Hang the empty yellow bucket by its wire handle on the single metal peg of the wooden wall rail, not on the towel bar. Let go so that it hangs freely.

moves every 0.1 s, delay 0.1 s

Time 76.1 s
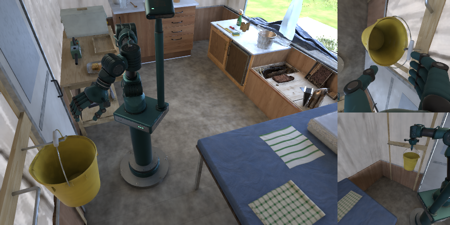C542 R412655419446577465436436457073t500453645i535544646m512545647r488544647l465545646

hold
hold
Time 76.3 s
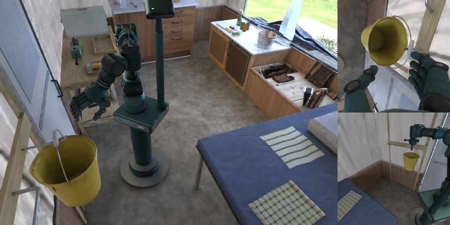C542 R412655419446577465436436457073t500453645i535544646m512545647r488544647l465545646

hold
hold
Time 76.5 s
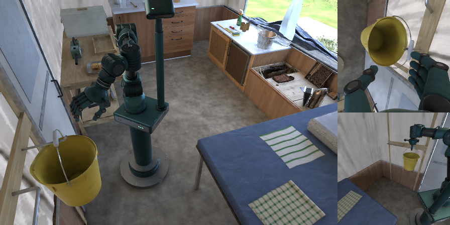C542 R412655419446577465436436457073t500453645i535544646m512545647r488544647l465545646

hold
hold
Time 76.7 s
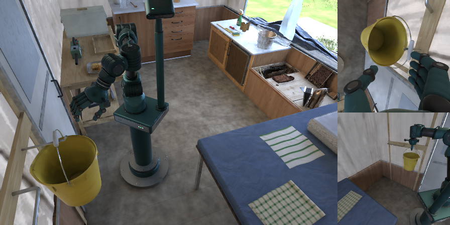C542 R412655419446577465436436457073t500453645i535544646m512545647r488544647l465545646

done
